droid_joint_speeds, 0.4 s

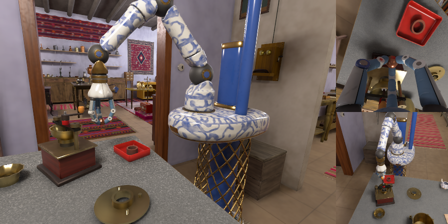R joints 14 30 5 107 -3 43 -103, 498 -81 943, 0 1 -100, -8 100 1, 19, tips 0 -17 146, 14 9 146, -16 9 146. Torso joints 573. Base. Camera 641 644 1140, -52 -83 -22, -85 53 4

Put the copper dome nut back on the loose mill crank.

[0.19, -0.09, 0.45, -0.70, -0.19, 0.84, -1.55, 0.97, 0.000, 0.000, 0.000, 0.004, -0.002, 0.000, 0.000, 0.000, 0.000, -0.001, 0.000, 0.000, 0.000]
